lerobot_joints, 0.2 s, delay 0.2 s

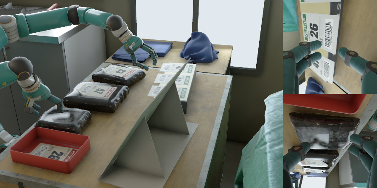R joints 107 67 -58 93 113 -80 -145, 554 -112 109, -8 49 -87, -97 -25 -5, 70, tips 0 -44 145, 12 43 146, -12 43 147. L joints 108 77 -66 81 -114 62 -134, 750 369 121, 64 11 -76, -75 -12 -64, 30, tips 0 24 145, 12 -23 147, -12 -23 146. Torso joints 285. Base. Camera 1290 -990 713, -35 82 -45, 92 38 -3
{"right_j1.pos": 106.7, "right_j2.pos": 67.4, "right_j3.pos": -57.9, "right_j4.pos": 92.9, "right_j5.pos": 112.6, "right_j6.pos": -79.6, "right_j7.pos": -145.3, "right_grip.pos": 55, "right_thumb_x.pos": 0.0, "right_thumb_y.pos": -44.0, "right_thumb_z.pos": 145.4, "right_index_x.pos": 11.5, "right_index_y.pos": 42.8, "right_index_z.pos": 146.4, "right_middle_x.pos": -11.5, "right_middle_y.pos": 42.9, "right_middle_z.pos": 146.7, "left_j1.pos": 107.9, "left_j2.pos": 77.0, "left_j3.pos": -66.5, "left_j4.pos": 81.4, "left_j5.pos": -113.9, "left_j6.pos": 62.4, "left_j7.pos": -134.2, "left_grip.pos": 24, "left_thumb_x.pos": 0.0, "left_thumb_y.pos": 24.1, "left_thumb_z.pos": 145.4, "left_index_x.pos": 11.5, "left_index_y.pos": -22.8, "left_index_z.pos": 146.8, "left_middle_x.pos": -11.5, "left_middle_y.pos": -22.6, "left_middle_z.pos": 146.1, "t1.pos": 284.7, "forward.pos": 0.0, "left.pos": 0.0, "turn_left.pos": 0.0}

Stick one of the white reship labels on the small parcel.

{"right_j1.pos": 104.0, "right_j2.pos": 65.7, "right_j3.pos": -58.2, "right_j4.pos": 91.6, "right_j5.pos": 111.0, "right_j6.pos": -77.6, "right_j7.pos": -147.5, "right_grip.pos": 55, "right_thumb_x.pos": 0.0, "right_thumb_y.pos": -44.2, "right_thumb_z.pos": 145.3, "right_index_x.pos": 11.5, "right_index_y.pos": 43.1, "right_index_z.pos": 146.4, "right_middle_x.pos": -11.5, "right_middle_y.pos": 42.9, "right_middle_z.pos": 146.8, "left_j1.pos": 105.8, "left_j2.pos": 75.1, "left_j3.pos": -67.0, "left_j4.pos": 79.6, "left_j5.pos": -115.6, "left_j6.pos": 59.4, "left_j7.pos": -133.1, "left_grip.pos": 24, "left_thumb_x.pos": 0.0, "left_thumb_y.pos": 24.3, "left_thumb_z.pos": 145.4, "left_index_x.pos": 11.5, "left_index_y.pos": -23.2, "left_index_z.pos": 146.9, "left_middle_x.pos": -11.5, "left_middle_y.pos": -22.9, "left_middle_z.pos": 146.2, "t1.pos": 284.6, "forward.pos": 0.0, "left.pos": 0.0, "turn_left.pos": 0.0}
